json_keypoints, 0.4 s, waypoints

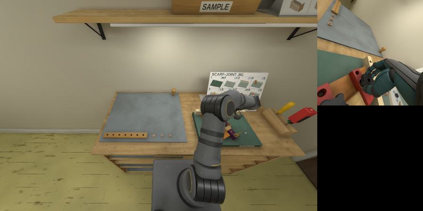R 446 -227 965, -1 0 -100, 71 71 0, 23, tips 7 23 103, 22 58 105, 4 59 104. Base. Head 0 49. Camera 17 158 1544, 66 0 -75, 0 -100 0
{"arm": {"points": [447.3, -226.9, 1084.5, 431.0, -241.8, 964.7, 461.2, -211.5, 964.4], "thumb": [7.4, 23.2, 103.3], "index": [22.2, 58.5, 105.2], "middle": [3.9, 58.7, 104.0]}, "base": [0.0, 0.0, 0.000], "head": [0.000, 0.849]}

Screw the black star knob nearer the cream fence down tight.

{"arm": {"points": [447.3, -226.9, 1084.4, 437.6, -237.8, 964.5, 454.8, -215.5, 964.4], "thumb": [24.4, 50.3, 92.3], "index": [17.3, 43.0, 100.1], "middle": [4.7, 48.9, 100.0]}, "base": [-0.1, 0.0, 0.000]}
